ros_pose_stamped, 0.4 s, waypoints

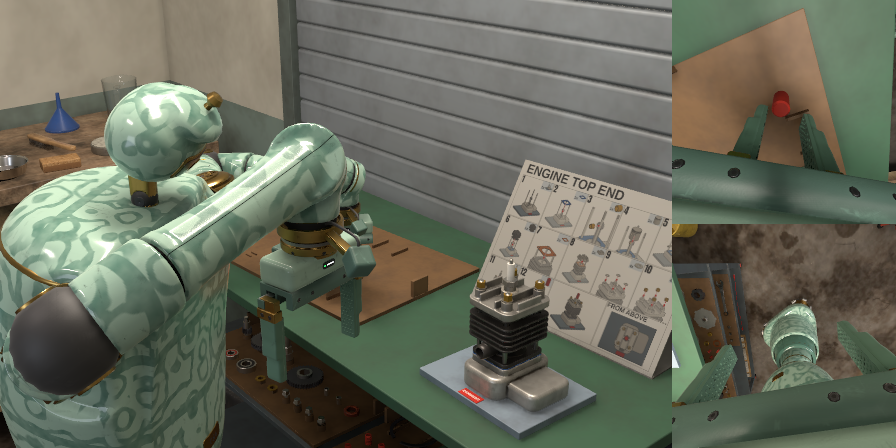R 400 -231 345, 0 0 -100, -44 -90 0, 110. L 239 515 68, 0 -1 -100, -93 -37 0, 36. Base. Camera 647 -1035 833, -24 89 -38, 97 25 -3
right_pose: {position: {x: 0.3996, y: -0.2311, z: 0.3455}, orientation: {x: 0.974, y: -0.226, z: 0.000, w: 0.001}}
right_gripper: {position: 0.1100}
left_pose: {position: {x: 0.2389, y: 0.5148, z: 0.0678}, orientation: {x: 0.828, y: -0.560, z: 0.001, w: 0.003}}
left_gripper: {position: 0.0358}
base: {forward: 0.0000, left: 0.0000, turn_left: 0.000}

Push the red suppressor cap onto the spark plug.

right_pose: {position: {x: 0.3997, y: -0.2311, z: 0.3455}, orientation: {x: 0.974, y: -0.226, z: 0.000, w: 0.001}}
left_pose: {position: {x: 0.2436, y: 0.5150, z: 0.0344}, orientation: {x: 0.829, y: -0.560, z: 0.001, w: -0.001}}
base: {forward: 0.0000, left: -0.0001, turn_left: 0.000}
